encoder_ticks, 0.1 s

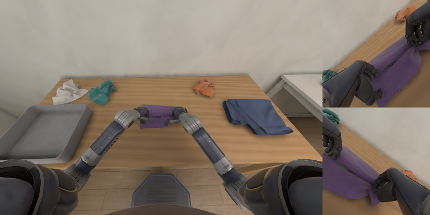R joints 59 19 -89 109 -2 -64 35, 484 -86 844, 20 11 -98, 98 7 20, 0, tips 17 48 121, 21 61 127, 3 55 125, -12 50 122, -27 52 109. L joints 56 29 -87 108 14 -69 32, 476 99 839, 6 -10 -99, -98 17 -8, 36, tips 13 -21 122, 23 -72 128, 4 -72 126, -12 -71 122, -27 -74 109. Torso joints 572. Base. Head 0 52. Camera 108 0 1427, 62 0 -79, 0 -100 0
2717,2261,1037,3290,2021,1315,2447,0,17,48,121,21,61,127,3,55,125,-12,50,122,-27,52,109,2690,2375,1063,3278,2204,1265,2407,36,13,-21,122,23,-72,128,4,-72,126,-12,-71,122,-27,-74,109,572,0,0,2048,2047,2636

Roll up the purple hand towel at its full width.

2733,2253,1022,3281,2013,1329,2445,0,20,74,106,20,36,116,5,45,120,-12,50,122,-27,51,109,2697,2365,1054,3251,2203,1285,2399,40,13,-19,123,22,-74,126,4,-74,126,-13,-75,122,-27,-76,109,572,0,0,2048,2048,2636
